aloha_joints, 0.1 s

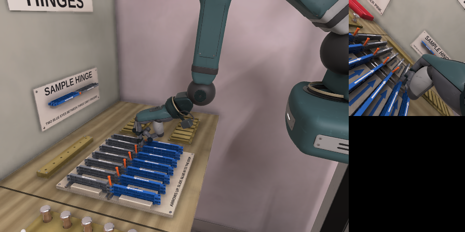R joints -13 44 133 -48 0, 527 121 50, 24 6 -97, 94 21 25, 0, tips 21 44 80, 17 48 125, 6 43 75. Torso joints 635. Base. Camera 215 647 414, 34 -85 -41, -92 -39 4
[-0.222, 0.766, 2.316, -0.839, 0.002, 0.00, 0.021, 0.044, 0.080, 0.017, 0.048, 0.125, 0.006, 0.043, 0.075, 0.635, 0.000, 0.000, 0.000]

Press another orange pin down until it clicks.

[-0.223, 0.798, 2.297, -0.846, 0.002, 0.00, 0.021, 0.044, 0.080, 0.016, 0.051, 0.125, 0.006, 0.043, 0.075, 0.634, 0.000, 0.000, 0.000]
